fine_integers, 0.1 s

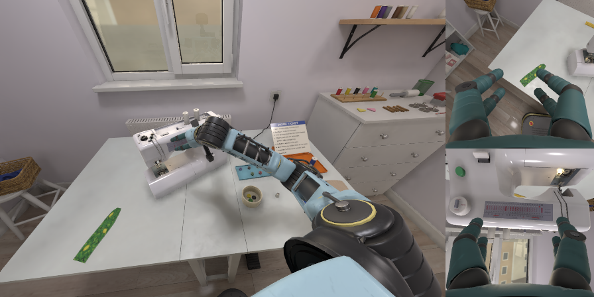R 576 -211 1035, 83 -2 -56, -2 100 -7, 112, tips 18 -66 131, 19 66 132, -19 66 131, -19 -66 132. L 473 291 1079, 64 5 -77, 9 -100 0, 51, tips 19 34 131, 19 -33 131, -19 -33 131, -19 33 131. Base. Head -34 40. Camera 123 -48 1373, 63 -43 -65, -57 -82 0
57594,-21144,103548,-604,21664,-610,11170,1818,-6598,13116,1857,6620,13164,-1857,6577,13146,-1857,-6598,13159,47343,29056,107945,-29244,-1271,-10627,5079,1896,3363,13090,1857,-3336,13090,-1857,-3330,13087,-1857,3339,13110,0,0,0,-6009,7007

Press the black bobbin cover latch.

57624,-16785,97584,-1594,22950,-1,11170,1817,-6656,13098,1857,6628,13158,-1857,6585,13140,-1857,-6652,13150,47358,29061,107934,-29248,-1272,-10655,5073,1895,3402,13096,1857,-3406,13135,-1857,-3371,13115,-1857,3347,13126,-1,1,0,-6006,7007
